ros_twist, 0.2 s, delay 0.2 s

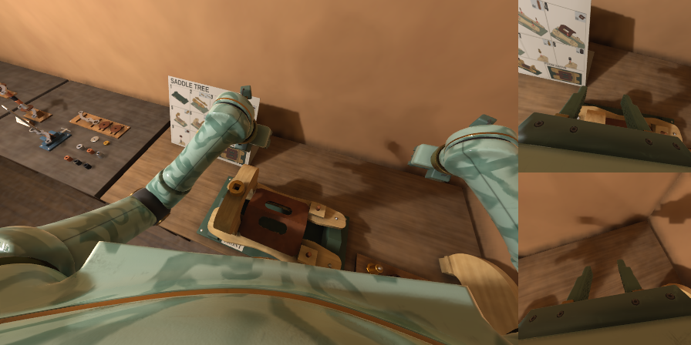R 422 -421 263, 48 -39 -78, -41 -89 19, 45. L 461 57 268, 55 -15 -82, -27 -96 0, 62. Base. Camera 96 8 651, 54 6 -84, 11 -99 0

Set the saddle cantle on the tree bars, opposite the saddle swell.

right_twist: {linear: {x: -0.230, y: -0.098, z: -0.142}, angular: {x: -0.83, y: 0.62, z: -0.26}}
right_gripper: {position: 0.045}
left_twist: {linear: {x: 0.000, y: 0.000, z: 0.000}, angular: {x: 0.00, y: 0.00, z: 0.00}}
left_gripper: {position: 0.062}
cmd_vel: {linear: {x: 0.000, y: 0.000}, angular: {z: 0.00}}
